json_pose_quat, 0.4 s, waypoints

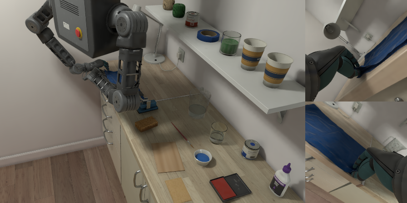R 160 32 21, 3 -2 -100, 95 -32 4, 11, tips 15 34 124, 21 61 126, 4 60 125, -12 57 121. L 324 354 27, 72 7 -69, -68 28 -68, 10, tips 15 -35 125, 21 -60 126, 4 -60 125, -13 -60 122. Base. Camera -646 -1049 958, 59 57 -57, 72 -69 6
{"right": {"position": [0.160, 0.032, 0.021], "rotation": [0.019, 0.813, 0.583, 0.007], "gripper": 0.011, "thumb": [0.015, 0.034, 0.124], "index": [0.021, 0.061, 0.126], "middle": [0.004, 0.060, 0.125], "ring": [-0.012, 0.057, 0.121]}, "left": {"position": [0.324, 0.354, 0.027], "rotation": [0.333, -0.565, 0.726, -0.208], "gripper": 0.010, "thumb": [0.015, -0.035, 0.125], "index": [0.021, -0.060, 0.126], "middle": [0.004, -0.060, 0.125], "ring": [-0.013, -0.060, 0.122]}, "base": [0.000, 0.000, 0.000]}

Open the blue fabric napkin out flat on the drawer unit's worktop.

{"right": {"position": [0.155, 0.033, 0.031], "rotation": [0.020, 0.812, 0.584, 0.007], "gripper": 0.028, "thumb": [0.015, 0.025, 0.125], "index": [0.021, 0.068, 0.126], "middle": [0.004, 0.068, 0.126], "ring": [-0.013, 0.069, 0.121]}, "left": {"position": [0.319, 0.380, 0.032], "gripper": 0.027, "thumb": [0.015, -0.025, 0.125], "index": [0.021, -0.068, 0.126], "middle": [0.004, -0.068, 0.126], "ring": [-0.013, -0.069, 0.122]}}
